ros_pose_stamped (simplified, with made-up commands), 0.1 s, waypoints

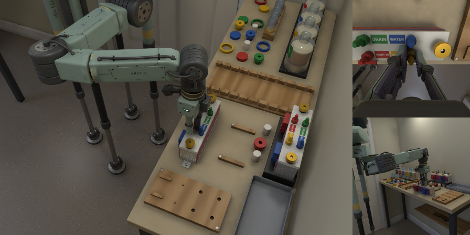R 629 -94 93, 1 0 -100, 44 -90 0, 16. Base. Camera 1058 -512 889, -48 40 -78, 65 76 -1
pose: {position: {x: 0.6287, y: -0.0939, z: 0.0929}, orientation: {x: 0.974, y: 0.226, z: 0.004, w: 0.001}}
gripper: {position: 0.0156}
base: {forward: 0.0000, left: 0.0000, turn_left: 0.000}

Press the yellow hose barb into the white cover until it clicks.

pose: {position: {x: 0.6288, y: -0.0940, z: 0.0922}, orientation: {x: 0.975, y: 0.223, z: -0.001, w: 0.001}}
gripper: {position: 0.0278}
base: {forward: 0.0002, left: -0.0002, turn_left: 0.000}
